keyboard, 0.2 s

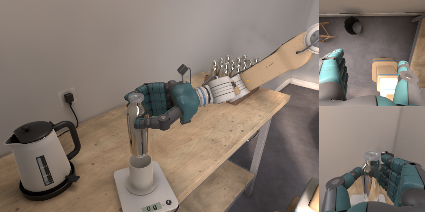R -63 326 540, -94 13 -31, -31 0 95, 53, tips 0 -41 180, 43 38 183, 14 38 183, -14 38 183, -43 38 183. L 454 563 -14, 0 100 0, -70 0 71, 156, tips 0 97 180, 43 -93 183, 14 -93 183, -14 -93 183, -43 -93 183. Camera 1513, -1 48 88, 100 2 0

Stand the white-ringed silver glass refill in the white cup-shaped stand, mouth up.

R> f2 x15
